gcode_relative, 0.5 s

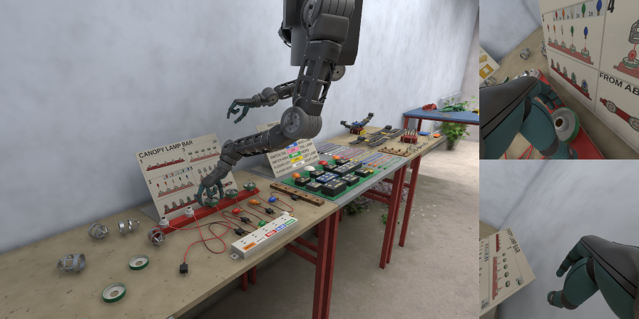R 318 -273 327, 57 10 -81, 80 15 58, 16, tips 15 25 125, 15 69 126, 7 44 74, -10 40 66. L 419 60 55, -1 0 -100, -87 -50 1, 77, tips 15 0 125, 24 -92 126, 6 -93 126, -10 -41 61. Base. Camera 335 1123 588, -3 -95 -32, -100 4 -2

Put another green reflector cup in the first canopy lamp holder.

T2 G91 G1 X0.0 Y0.9 Z12.8 A0.0 B0.0 C-0.5 S76.0
T2 M100 (thumb) 0.0 -1.1 0.1
T2 M100 (middle) 0.0 0.9 0.0
T2 M100 (ring) -0.2 0.0 1.7
